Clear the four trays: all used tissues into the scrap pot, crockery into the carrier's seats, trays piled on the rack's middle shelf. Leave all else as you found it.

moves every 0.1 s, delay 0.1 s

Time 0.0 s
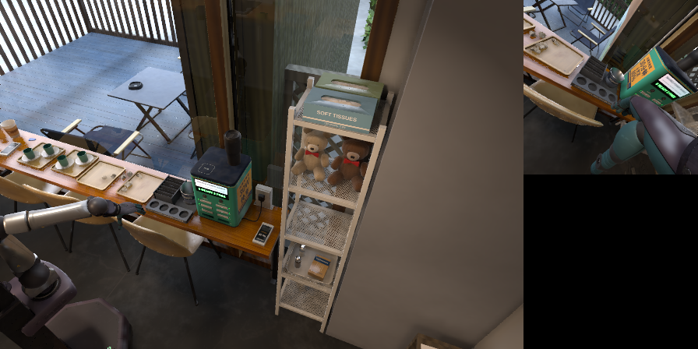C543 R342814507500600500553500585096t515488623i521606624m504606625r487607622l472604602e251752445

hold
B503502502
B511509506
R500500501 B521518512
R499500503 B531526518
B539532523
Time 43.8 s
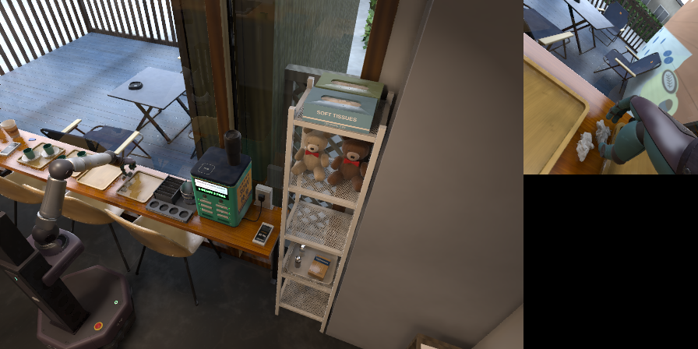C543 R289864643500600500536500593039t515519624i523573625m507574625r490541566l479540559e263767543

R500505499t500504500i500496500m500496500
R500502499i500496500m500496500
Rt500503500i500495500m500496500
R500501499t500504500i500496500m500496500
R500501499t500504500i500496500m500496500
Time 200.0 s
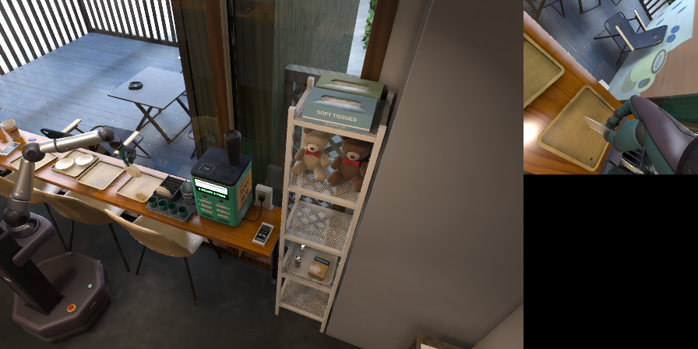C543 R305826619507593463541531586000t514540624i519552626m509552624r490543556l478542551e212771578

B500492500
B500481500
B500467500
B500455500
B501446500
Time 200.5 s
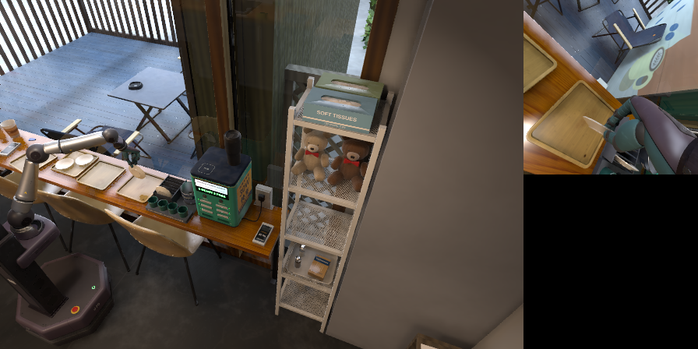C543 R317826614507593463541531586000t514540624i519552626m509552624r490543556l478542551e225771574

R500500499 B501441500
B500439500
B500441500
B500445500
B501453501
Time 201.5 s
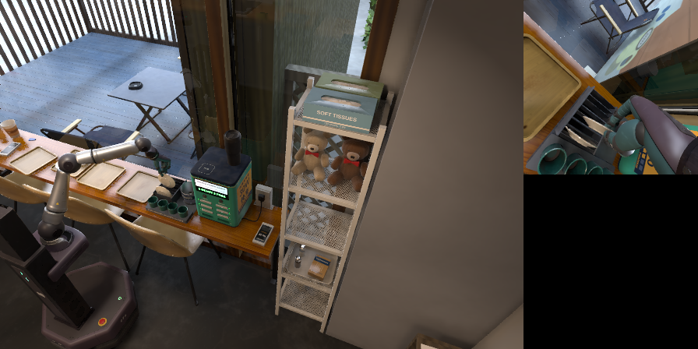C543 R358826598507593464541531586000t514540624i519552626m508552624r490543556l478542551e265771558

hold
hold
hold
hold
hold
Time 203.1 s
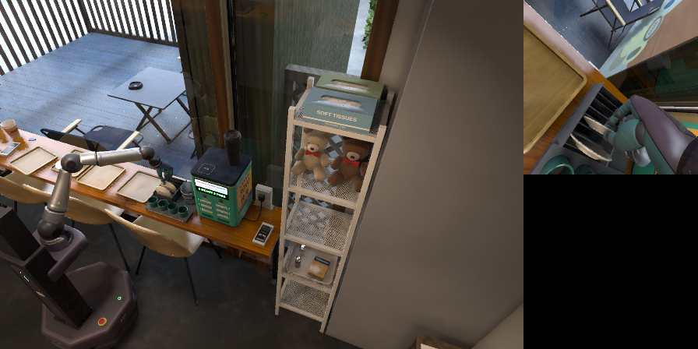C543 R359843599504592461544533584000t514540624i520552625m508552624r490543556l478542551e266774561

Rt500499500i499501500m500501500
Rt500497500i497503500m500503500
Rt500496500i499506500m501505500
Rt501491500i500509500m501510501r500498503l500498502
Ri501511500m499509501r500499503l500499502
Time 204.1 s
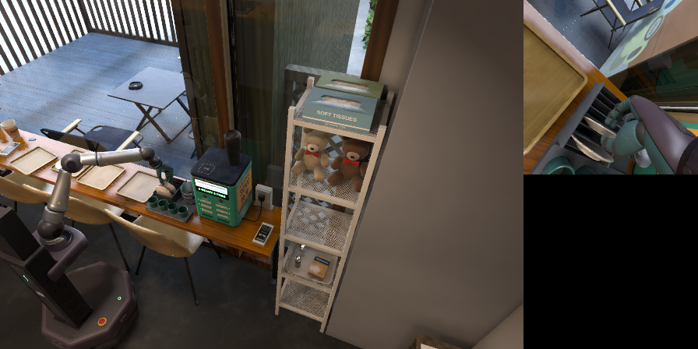C543 R359844599504592461544533584020t515529624i522564625m507564625r490541562l478540557e266774561

Rr500500502l501500502
Rr500500502
hold
Rl500500501
Rr500499501
R499498500
R494492502
R487485505
R469482512501500501500
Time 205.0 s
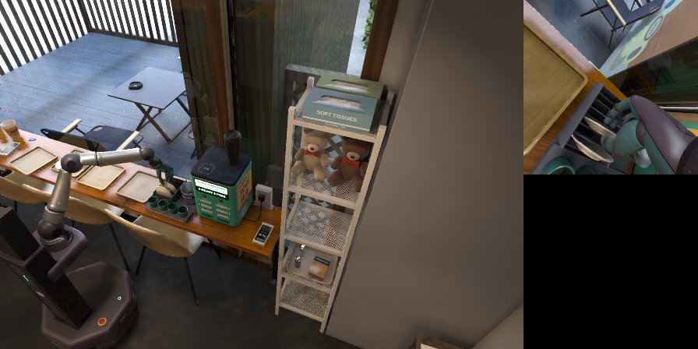C543 R358843599504592461544533584020t515529624i523564625m507564625r490540566l478539560e265773561

R451484519501499501500t500499500i500501500m500501500
R433490527502498502500e455481494
R423496531502497502500e451482493
R417501534502497503500
R415503534502497503500
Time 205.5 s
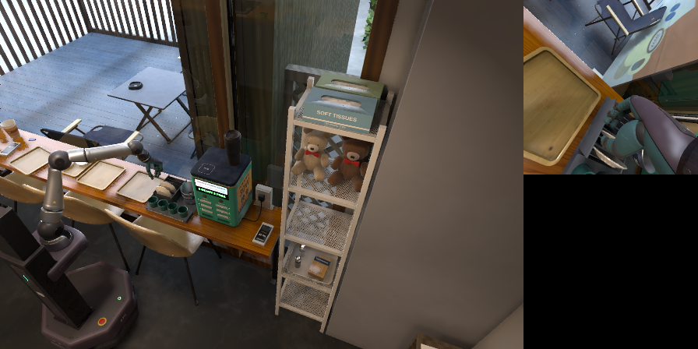C543 R336838609504593464542532585022t515528624i523565625m507565625r490540566l478539560e249766558

R415504534502497503500
R414505534502497503500
R414505534502497503500
R414505534502497503500e466495492
R415505534502497502500
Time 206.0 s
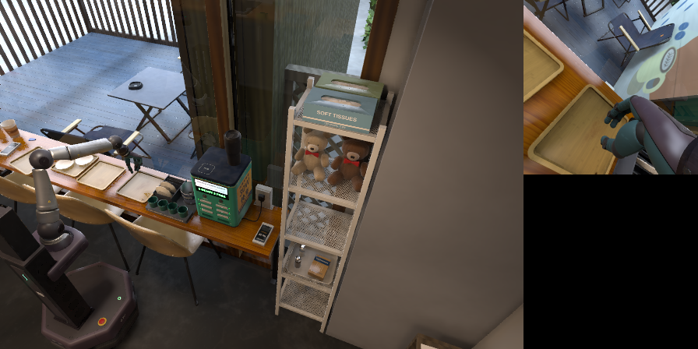C543 R302840623502594466537531588022t515528624i523565625m507565625r490540566l478539560e233762553

R415506534502497502500
R415505534502497503500
R415505534502497503500
R415505534502497503500
R414506534502497503500e471510508
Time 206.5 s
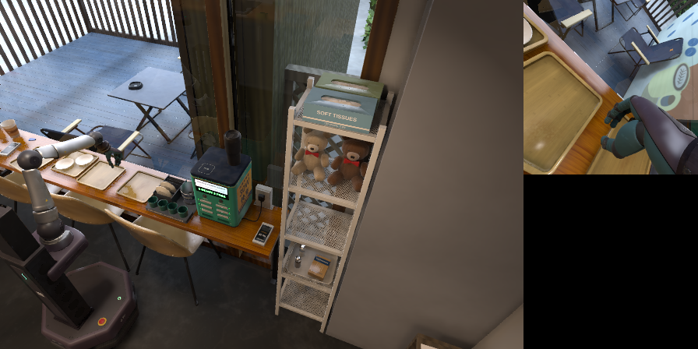C543 R268843638500595469532530590022t515528624i523565625m507565625r490540566l478539560e222762553

R414505534502497503500e470513511
R415505534502497503500
R415505534502497503500
R415505534502497503500
R415505534502497503500
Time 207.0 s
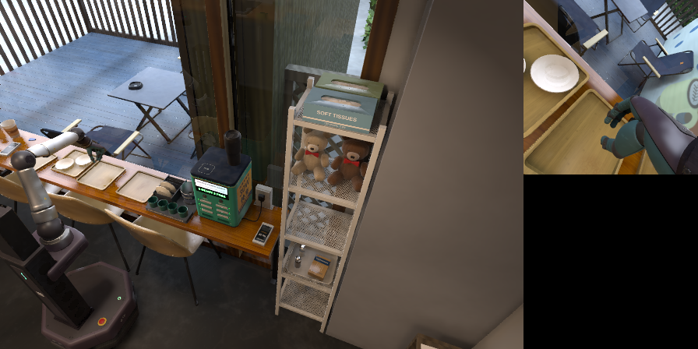C543 R234845653498596471528529592022t515528624i523565625m507565625r490540566l478539560e211768558

R415506534502497503500
R415506534502497503500e470531524
R415506534502497503500e471536526
R414505534503497503500e473541529
R419505532503497503500e478544530
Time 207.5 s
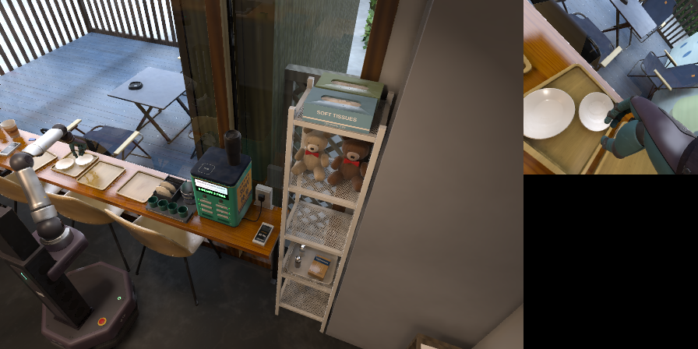C543 R200847667496596473523527593022t515528624i523565625m507565625r490540566l478539560e200781568

R440504522502497502500e485535523
R465502512e492522515
hold
hold
hold
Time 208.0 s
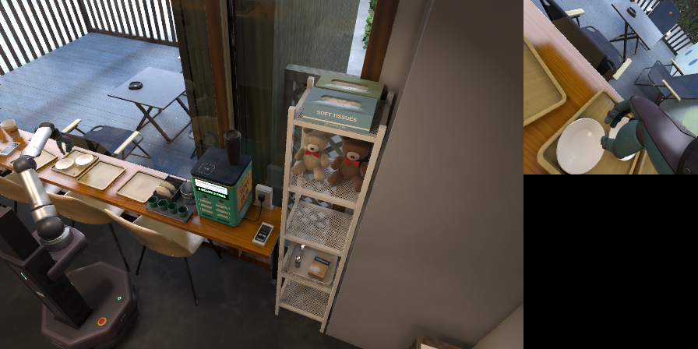C543 R182849675495597474520526595022t515528624i523565625m507565625r490540566l478539560e196789573

hold
hold
R499506502500502500500
R497513504500503500500
R496523506500504500500
R495529507500505500500
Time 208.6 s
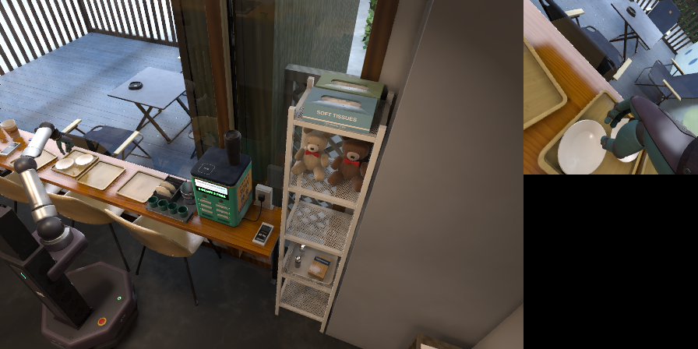C543 R181851676495597474521526594022t515528624i523565625m507565625r490540566l478539560e195792575

R496533505
R498531501
R498522492
R496512484
R495504479
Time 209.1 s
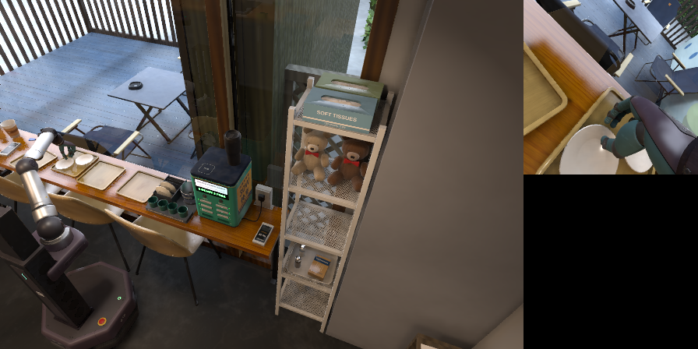C543 R179863677494596474525526593022t515528624i523565625m507565625r490540566l478539560e193795575

R495501478
R495500478
R496499479
R498495487502501500500m499500500
R500491494504503499500
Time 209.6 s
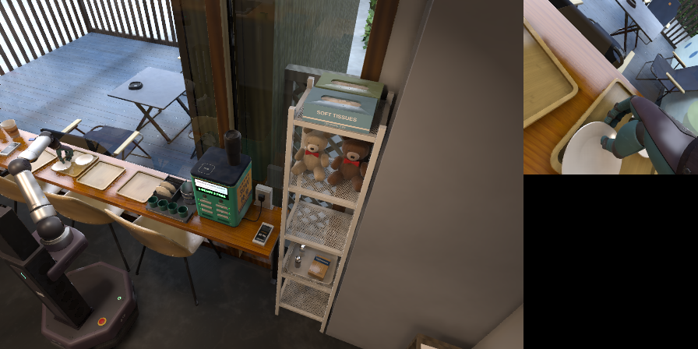C543 R177864669494597475525526593022t515528624i524565625m507566625r490540566l478539560e190789568

R503485498510507497500
R504480497515510495500
R504483496514509496500
R503488496510506497500m501500500
hold
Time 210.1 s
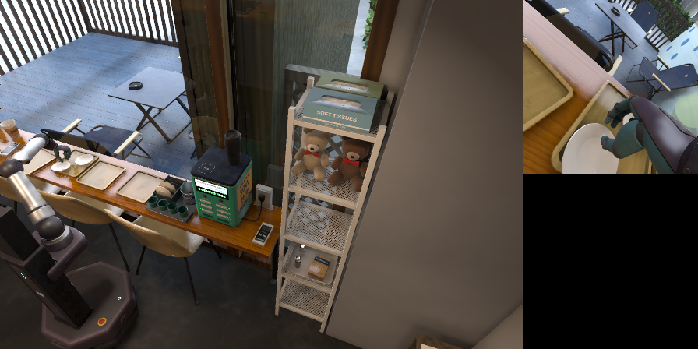C543 R178858668496599489535511593022t515529624i524565625m506566625r490540566l478539560e185785560

hold
hold
hold
hold
Re504498503
Re513493505
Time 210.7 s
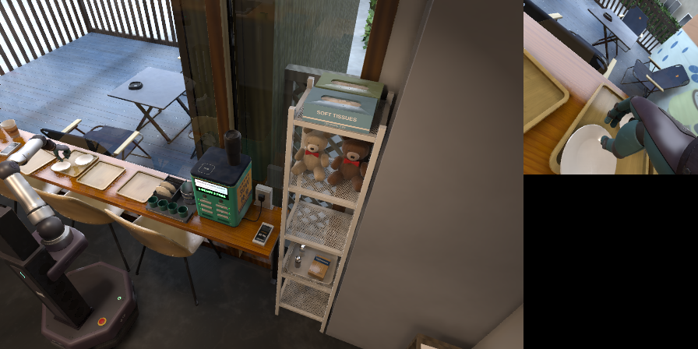C543 R178858668497600492536508593022t515529624i524565625m507566625r490540566l478539560e185785559

R501499499e520489508
Re524488509
Re526489510
Re527490511
Re527491511
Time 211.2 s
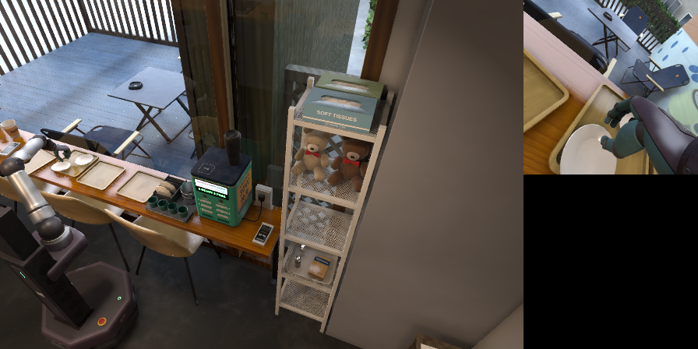C543 R178858668497600492537509593022t515529624i523565625m507566625r490540566l478539560e194780562

Re527493512
Re526494512
Re526496513
Re527497513
R499498495503500499500e519495505
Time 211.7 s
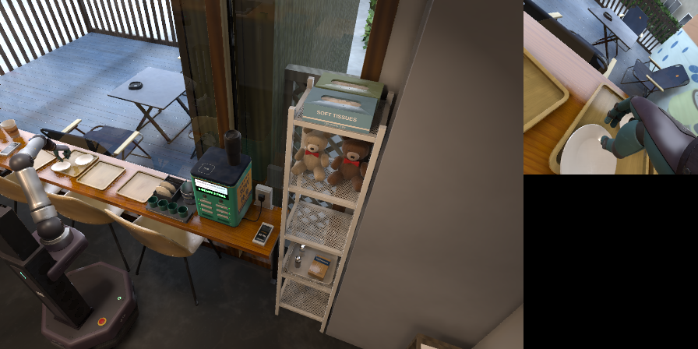C543 R178858668497600492536509593022t515529624i523565625m507566625r490540566l478539560e205777567

R496497488508500497500e505489490
R492497478515500494500e488483472
R487496468522500492500
R486496461527500490500
R485496457530500489500
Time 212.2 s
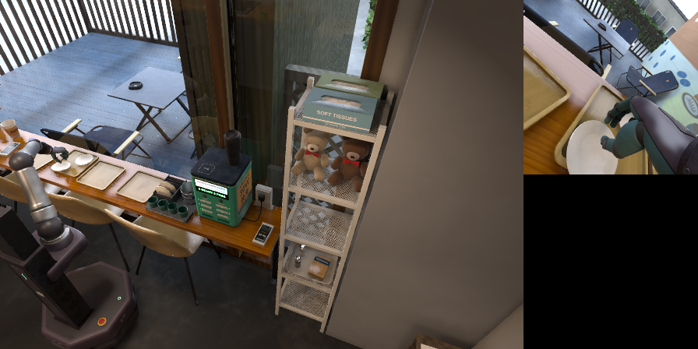C543 R176857662504600509537490592022t515529624i523565625m507566625r490540566l478539560e200771556

R485497457531500489500
R485498458530500489500
R487502465527499490500
R490508474521499493500
R494514484514499496500
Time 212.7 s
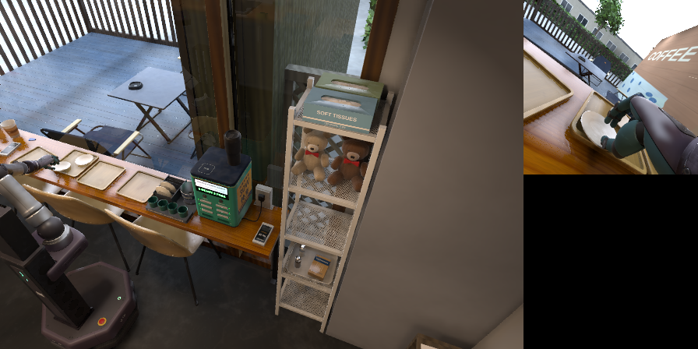C543 R171857648519587546532450581022t515529624i523565625m507566625r490540566l478539560e182773535

R498518493507500498500
R500518500
R502515505
R502511505t500505500i500495500m500495500
R502506504
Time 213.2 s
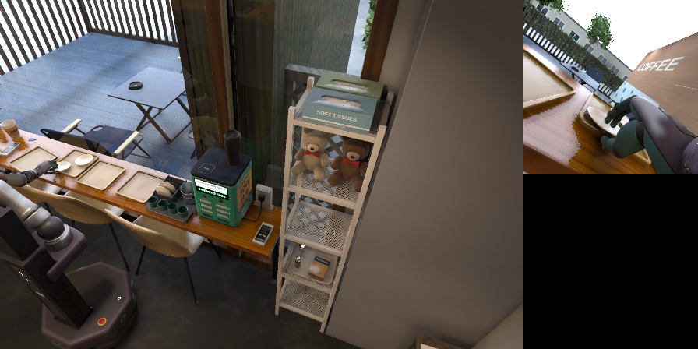C543 R170863647521582553530443576022t515529624i523565625m507565625r490540566l478539560e176778535

Rt500505500i500495500m500495500
Rt500505500i500495500m500495500
Rt500504500i500495500m500495500
Rt500505500i500498500m500497500
Rt500505500i500500499m500500499
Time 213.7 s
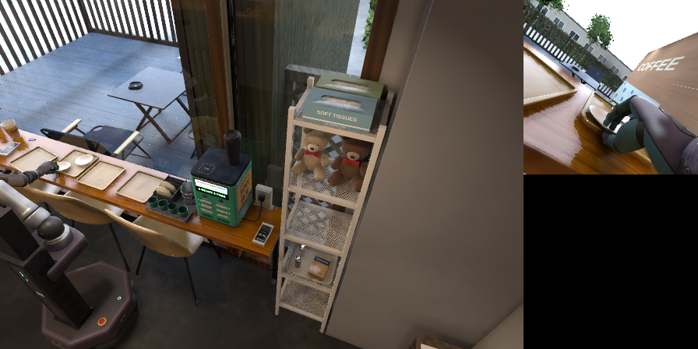C543 R170864648521582553530443576007t515537624i524558626m507558626r490540566l478539560e175779536

Rt500505500
R501500499t500503499i499495499m499496499
Rt501505497i499493498m499493498r500500498l500500499
Rt501506497i499492498l500500498
Rt501507498r500500498
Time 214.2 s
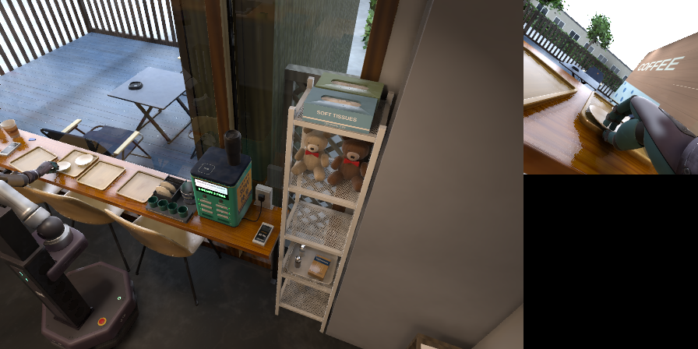C543 R170864648521582553530443576003t515539624i524557625m506557626r490540565l478539559e175779536

Rt501508498m500494498r500501498l501500498
Rt501510497r500501498l501500498
Rt501511496i499494498m499493497r500501498
hold
Rt501513496i498492498m499492497r500500498l500501499
R501495499t502514495m500492496l500501498
R501486498499500501500t502515494i498492497m500491496
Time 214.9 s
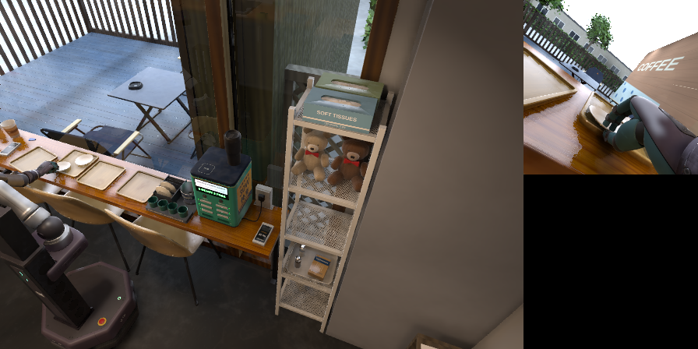C543 R170864648521582554530442576002t515539624i524556626m506557626r490541561l479540555e175779535

R501473499496500502500t502517494i498491497r500501499
R501462499493500503500
R501455501487500505500t502518493i498491496m499491496r499501499l500500499
R502453502480500507500i498489495m499490495r499500499
R503454503474500510500t502518492m498489494r500500499
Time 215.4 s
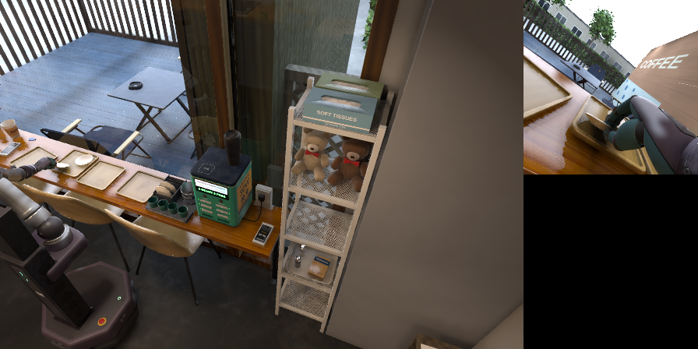C543 R170853647518587546532451581000t515542624i523556626m507556626r490542559l478541554e188769536

R506456503471500511500
R513459501471499511500t503519491i497487495m499487493r500501499l500501499
R523465498473499510500
R538471495477499508500t503521491m499486493r500501498
R553478492482499506500t503522490i497486494l501500499
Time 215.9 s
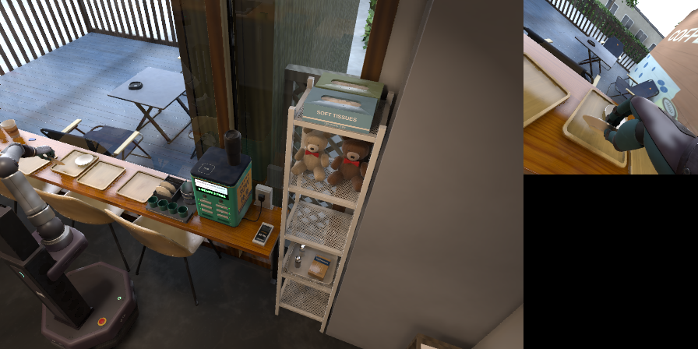C543 R175838647505599510538489592000t515542623i523555626m508556626r490543558l478541553e207761541

R567484489486499504500
R578489486490500501500t504523489i498485493m500486492l500500499
R585492484492500500500
R589494483494501499500
R591495483494501499500
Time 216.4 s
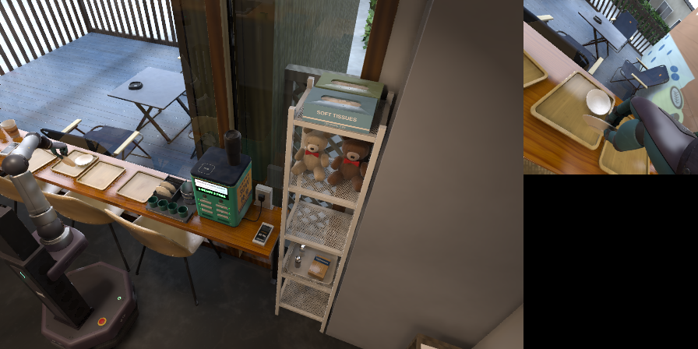C543 R203833642501600493537506593000t516542623i525555625m509555626r490543557l478541551e222756536

R592495483494501498500
R591494483494500498500
R591494483495500498500
R591495483495500499500
R592495484495501499500
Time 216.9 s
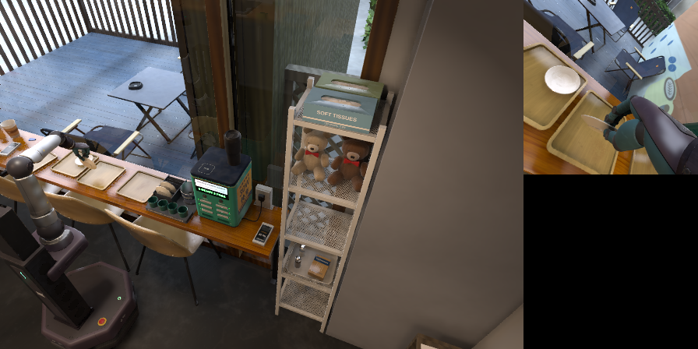C543 R239831635503599485538513592000t516542623i525554625m510555626r490543557l478541551e230754530

R591495484494501498500
R591494483494501498500
R591494483494500498500i496487494m495485491r499500499
R592495483495500498500
R592495483495500498500
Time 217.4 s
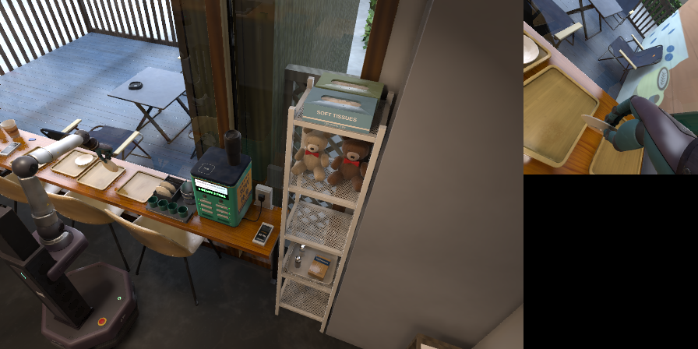C543 R275829629505597477539519590000t515542623i525555625m503555625r490543556l478541551e236755534

R592495483495501498500t504524489i496485494m504487493
R591495483495501499500
R591495483495501499500
R591495482495500499500
R590495481495500498500t501524489i495485493
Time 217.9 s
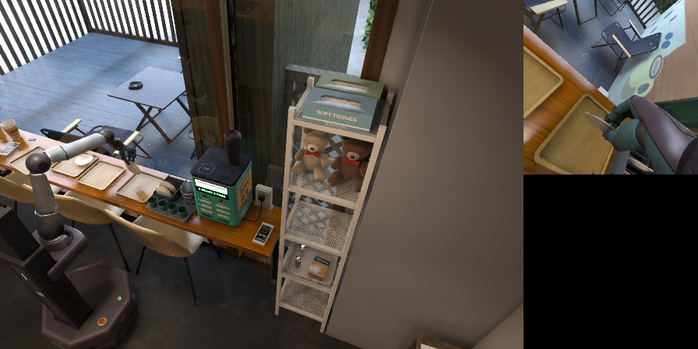C543 R311827622506595470541525588000t517541623i526555626m506554625r489543556l478541551e247759545

R590496479495500498500
R589497477
R589498474497500499500
R588498471
R573499473
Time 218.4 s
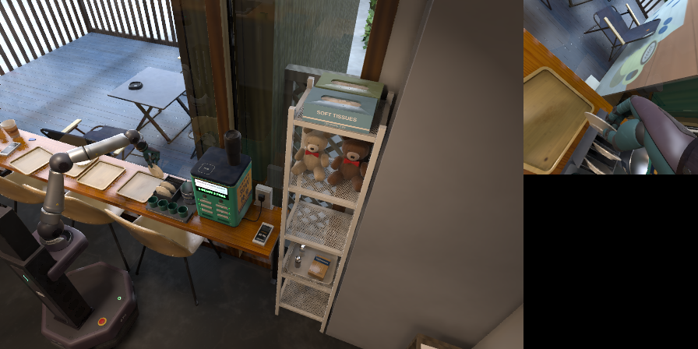C543 R347826613507593464541530586000t517541623i524555626m506554625r489543556l478541551e268770554

R547499481
R523499489t500524489m499488494
hold
hold
hold
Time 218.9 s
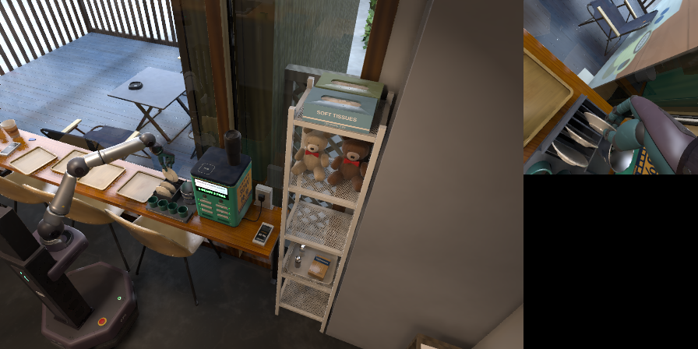C543 R363826607507593464541530586000t516542623i524555625m506554625r489543556l478541551e276775554

hold
R499508497500496500500
R500517496500493500500e499500500
R500525496500493500500
R501529498
R500530500
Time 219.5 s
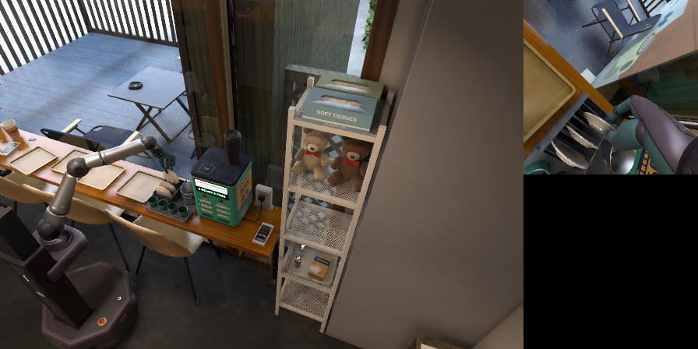C543 R363832607509593464536530588000t516542623i524555625m506554625r489543556l478541551e276775554

R500530501t499523489i496484493m499488493
R500527501
R500522501
R499514500
R499507499t500518493i497488495m500490495
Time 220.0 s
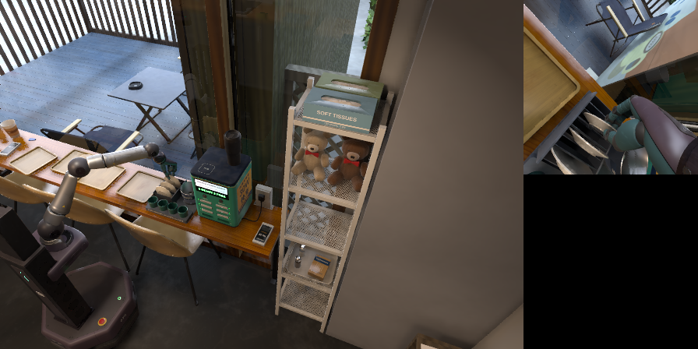C543 R364843607510593464535530589000t515541623i524555625m505554625r489543556l478541551e277776555

Rt500506498i499496499m501496499
Rt500499500i500501500m500501500
Rt500497500i500503500m500503500
Rt500496499i500505499m499505499
Rt500491500i500509499m500508499r500500503l500499501
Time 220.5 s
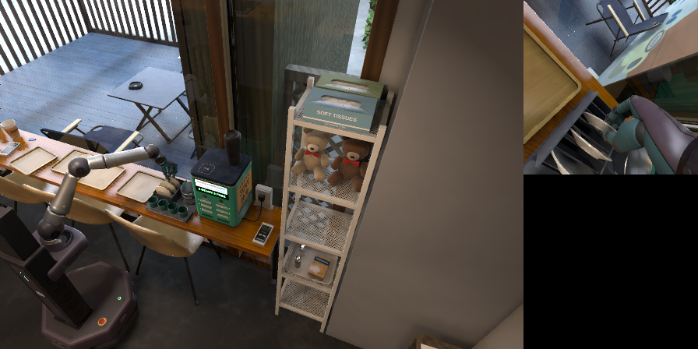C543 R364844607510593464535530589004t515538624i525557626m505557626r489543556l478541551e277776555

Ri499507500m501506500r500499504l501498505
Ri499503501r501498507l501499504
Rm501501500
Ri500499500r500501503l500500502
Rr500500502
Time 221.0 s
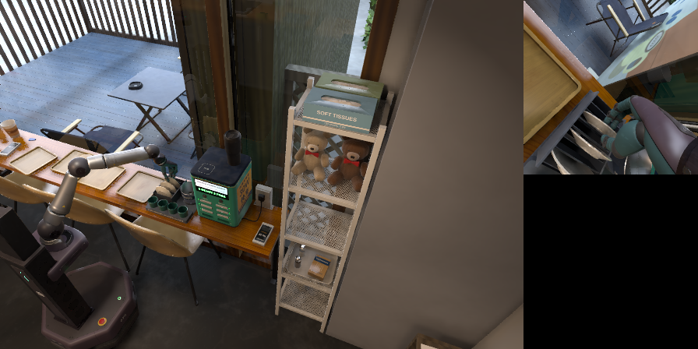C543 R364844607510593464535530589019t515530624i524564626m506564625r490541563l478540555e277776555

Rm501500500r500500502l500500502
hold
Rr500499501l501500502
Rr500499501
hold
Rl500499501
R499499500
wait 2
R494492502
R487485505
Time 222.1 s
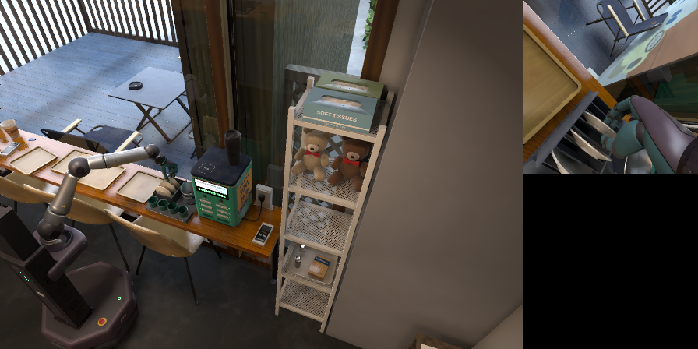C543 R364844607510593464535530589019t515530624i524564625m507564625r490540566l479539560e277776555

R471481513501500501500
R456483521501501502500t500498500i500501500m500501500
R440489529501501502500
R430495535502502502500i500501500
R424500537502502503500
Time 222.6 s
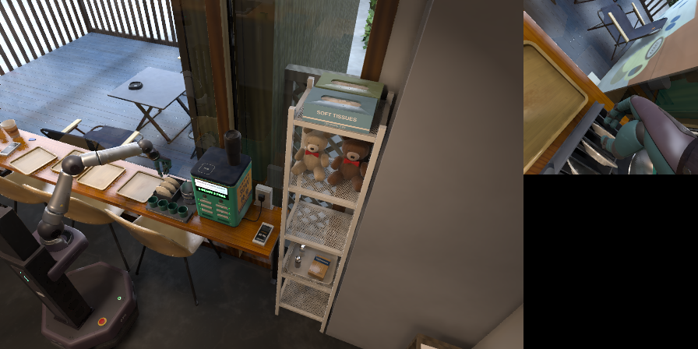C543 R349838615508593465535530589022t515528624i524565625m507565625r490540566l479539560e266770555

R421503538502502503500
R421505538502502503500
R420505539502502503500
R421505539502502503500
R421506539502501503500e467498508
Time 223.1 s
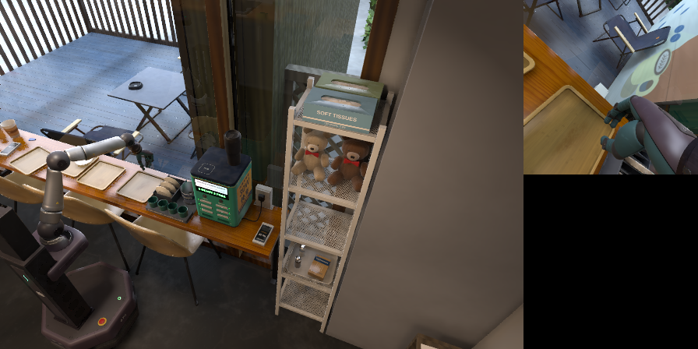C543 R318840631504595468537529589022t515528624i524565625m507565625r490540566l479539560e251765556

R421506538502501503500
R421506538502501503500
R421506538502502503500
R421506538502502503500
R421505538502502503500
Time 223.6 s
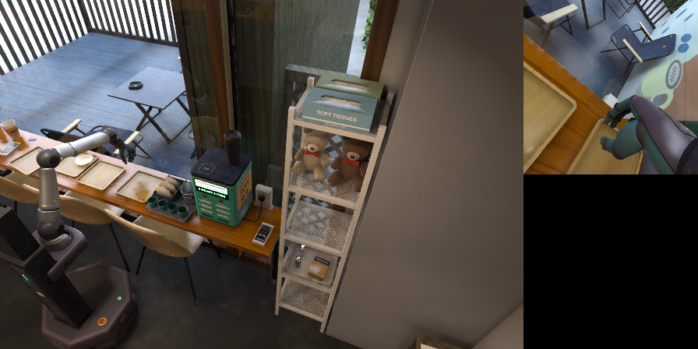C543 R287843647499595470537528588022t515528624i524565625m507565625r490540566l479539560e239766560

R421505538502502503500
R421506539502502503500
R421506539502502503500
R421506538502501503500
R421505538502501503500
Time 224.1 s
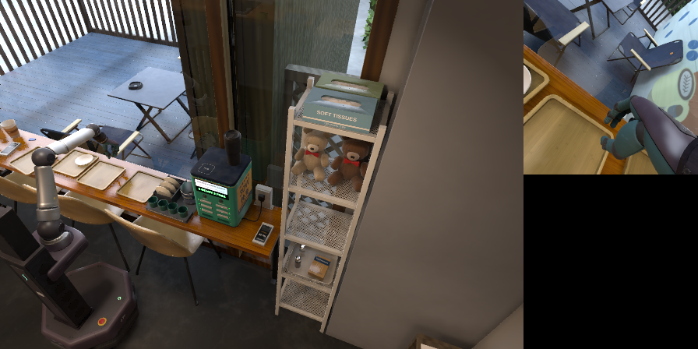C543 R255845663495596472539527588022t515528624i524565625m507565625r490540566l479539560e229772568

R421505538502502503500
R421506538502502503500
R421506538503502503500
R425506535
R445504525502501502500
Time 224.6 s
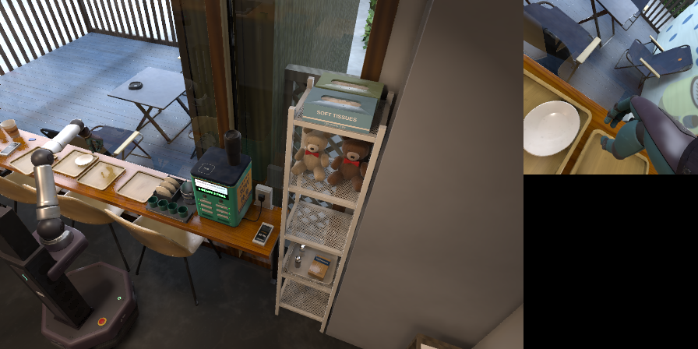C543 R223848679491596475540526588022t515528624i524565625m507565625r490540566l479539560e218785579

R468502514
hold
hold
hold
hold
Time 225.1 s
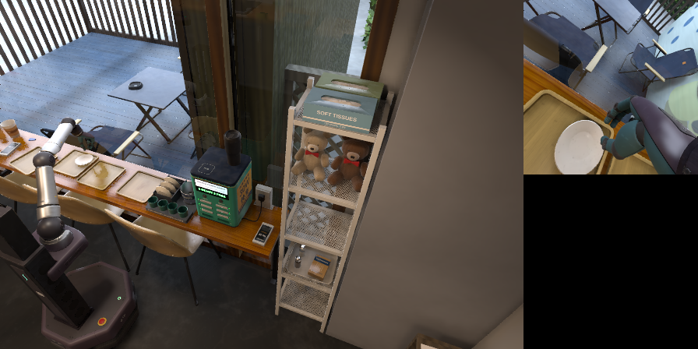C543 R212849685490597476540526588022t515528624i524565625m507565625r490540566l479539560e216790583

hold
hold
hold
hold
R502499499
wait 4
R497508502500499500500
R493519505500497500500
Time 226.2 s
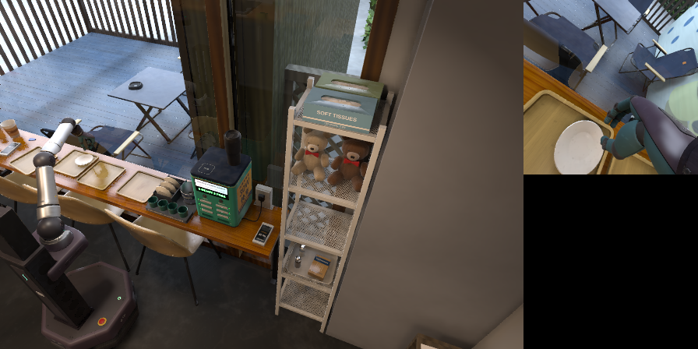C543 R213849685490597476540526588022t515528624i524565625m507565625r490540566l479539560e216790583

R492531506500496500500
R493536505
R496530503
R497519500
R497509493
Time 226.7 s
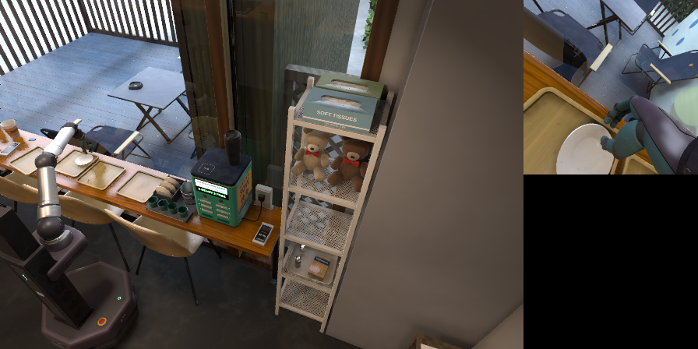C543 R210860687490597476537526589022t515528624i524565625m507565625r490540566l479539560e215795586

R495504486
R493503480e489483485
R492504477e487482483
R490504473
R489502469
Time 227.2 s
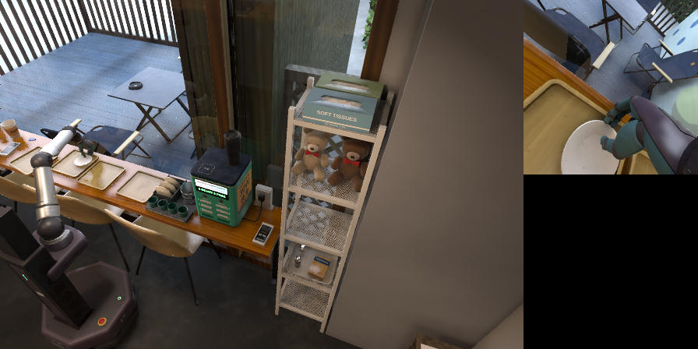C543 R207863682491597476537526589022t515528624i524565625m507565625r490540566l479539560e211788580

R488501466
R487500465
R487500465
R488500467
R489499470
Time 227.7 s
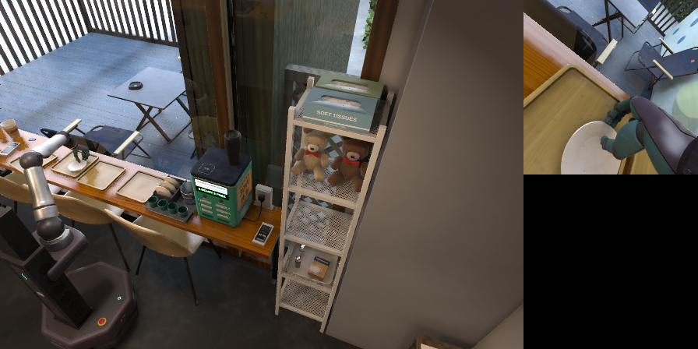C543 R202863669490597476537526589022t515528624i524565625m507565625r490540566l479539560e207779570

R490499474m499500501
R492499477
R493499480
R496496488501499500500
R499492496503499499500m501499499
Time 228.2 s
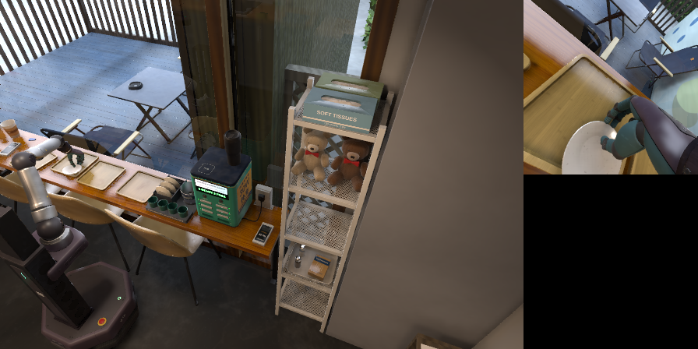C543 R198863660490597476537526589023t515528624i524565626m506566626r490540566l479539560e205774563

R501485500509499497500
R501480499515499494500
R500483498514499494500
R500488498
hold
